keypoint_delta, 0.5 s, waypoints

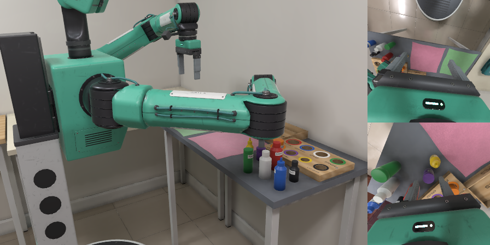R 262 472 1103, 1 100 -1, 21 1 98, 54. L 9 229 1190, 0 100 0, -46 0 89, 110. Base. Camera 546, -1 33 94, 100 5 0

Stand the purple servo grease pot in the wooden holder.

R498541499499499501501499500 L500500500500501500500500500 B500500500
